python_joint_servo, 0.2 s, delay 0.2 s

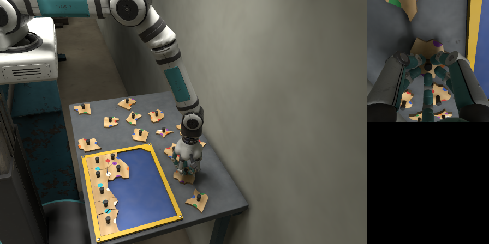R joints 24 75 80 0 25 -139, 568 -228 880, 0 0 -100, -42 91 0, 26, tips 0 -21 147, 20 -6 146, 12 17 146, -12 17 146, -20 -7 147. Torso joints 966. Base. Camera 219 -977 1751, 31 73 -62, 94 -32 9
arm.servo_j([0.422, 1.315, 1.396, -0.006, 0.430, -2.424])
arm.gripper.move(0.026)
arm.move_thumb(0.000, -0.021, 0.147)
arm.move_index(0.020, -0.006, 0.146)
arm.move_middle(0.012, 0.017, 0.146)
arm.move_ring(-0.012, 0.017, 0.146)
arm.move_little(-0.020, -0.007, 0.147)
torso.move(0.966)
base.move(0.000, 0.000, 0.000)

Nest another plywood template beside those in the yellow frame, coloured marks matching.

arm.servo_j([0.421, 1.333, 1.380, -0.006, 0.425, -2.423])
arm.gripper.move(0.011)
arm.move_thumb(0.000, -0.012, 0.147)
arm.move_index(0.012, -0.004, 0.147)
arm.move_middle(0.008, 0.011, 0.147)
arm.move_ring(-0.008, 0.011, 0.146)
arm.move_little(-0.013, -0.004, 0.147)
